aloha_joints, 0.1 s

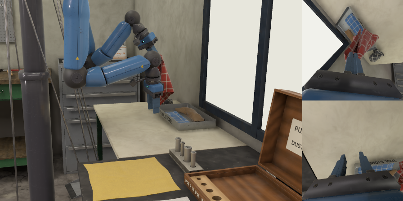R joints -2 -11 119 9 -102 -5, 378 -170 926, 9 16 -98, -18 97 14, 40. L joints -36 6 134 -20 -111 64, 452 36 1127, 54 0 -84, -54 76 -35, 2. Torso joints 786. Base. Camera -31 -1522 1289, 27 93 -23, 96 -28 1
[-0.623, 0.110, 2.339, -0.348, -1.942, 1.111, 0.02, -0.037, -0.200, 2.071, 0.157, -1.774, -0.093, 0.43, 0.786, 0.000, 0.000, 0.000]

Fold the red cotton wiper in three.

[-0.623, 0.109, 2.340, -0.348, -1.942, 1.112, 0.00, -0.038, -0.201, 2.071, 0.157, -1.774, -0.093, 0.43, 0.786, 0.000, 0.000, 0.000]
